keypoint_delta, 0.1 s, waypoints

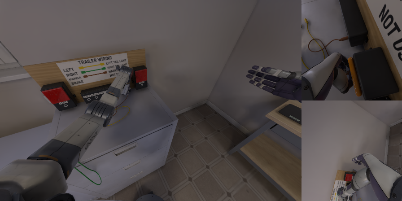R 367 153 315, -81 -13 57, 50 35 79, 96, tips 15 -12 123, 21 106 124, 4 106 125, -13 107 122, -28 104 102. L -196 509 662, 22 80 56, 70 -53 48, 0, tips 15 -36 105, 18 -57 108, 7 -45 63, -10 -43 56, -21 -42 51. Base. Head 6 43. Camera 550, 0 68 73, 100 0 0

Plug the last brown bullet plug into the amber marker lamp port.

R497500505500501499500502499 L485500511509500494508500496t507480487i505520486m500500500r500500500l500500500 B500500500
